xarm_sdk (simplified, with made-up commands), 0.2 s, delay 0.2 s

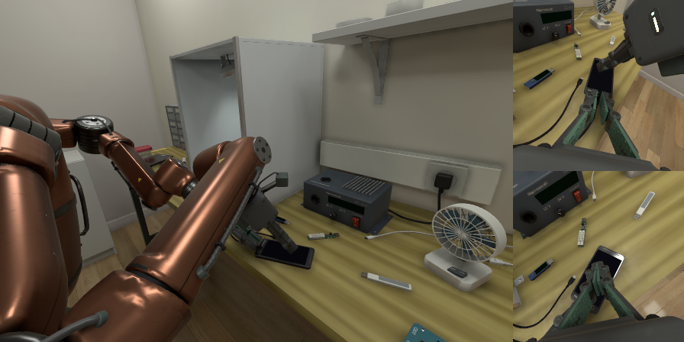R 304 -639 25, 33 -42 -85, -77 -63 1, 0. L 307 -543 19, -4 -80 -60, -100 5 0, 9. Camera -140 -737 393, 87 33 -36, 33 -94 -7
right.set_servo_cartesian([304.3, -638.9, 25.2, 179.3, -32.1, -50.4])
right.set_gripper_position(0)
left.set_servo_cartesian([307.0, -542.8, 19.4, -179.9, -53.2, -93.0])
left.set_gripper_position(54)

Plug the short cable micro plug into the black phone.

right.set_servo_cartesian([303.9, -635.1, 7.8, 180.0, -30.1, -50.6])
right.set_gripper_position(3)
left.set_servo_cartesian([307.6, -551.5, 18.1, -180.3, -53.5, -92.9])
left.set_gripper_position(3)
